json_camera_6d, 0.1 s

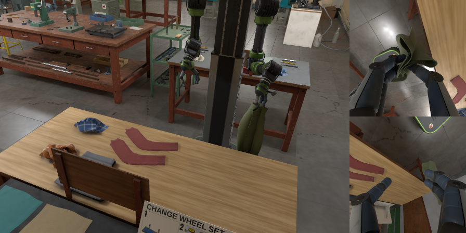R 100 -214 1732, 18 95 25, 89 -26 37, 70, tips 0 -44 145, 12 43 147, -12 43 147. L 492 -54 1590, -3 87 49, -77 29 -57, 0, tips 0 3 143, 12 -11 147, -12 -10 148. Base. Camera 1832, 3 -85 -53
{"right": {"position": [0.100, -0.214, 1.732], "rotation": [-0.421, -0.157, 0.893, 0.889, -0.264, 0.373], "gripper": 0.070, "thumb": [0.000, -0.044, 0.145], "index": [0.012, 0.043, 0.147], "middle": [-0.012, 0.043, 0.147]}, "left": {"position": [0.492, -0.054, 1.590], "rotation": [0.637, 0.395, -0.662, -0.770, 0.288, -0.569], "gripper": 0.000, "thumb": [0.000, 0.003, 0.143], "index": [0.012, -0.011, 0.147], "middle": [-0.012, -0.010, 0.148]}, "base": [0.000, 0.000, 0.000]}

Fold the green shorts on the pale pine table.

{"right": {"position": [0.156, -0.198, 1.723], "rotation": [-0.444, -0.070, 0.893, 0.867, -0.287, 0.408], "gripper": 0.070, "thumb": [0.000, -0.044, 0.146], "index": [0.012, 0.042, 0.147], "middle": [-0.012, 0.042, 0.147]}, "left": {"position": [0.498, -0.055, 1.588], "rotation": [0.699, 0.371, -0.612, -0.715, 0.326, -0.618], "gripper": 0.000, "thumb": [0.000, -0.022, 0.127], "index": [0.012, 0.013, 0.134], "middle": [-0.012, 0.016, 0.134]}, "base": [0.000, 0.000, 0.000]}
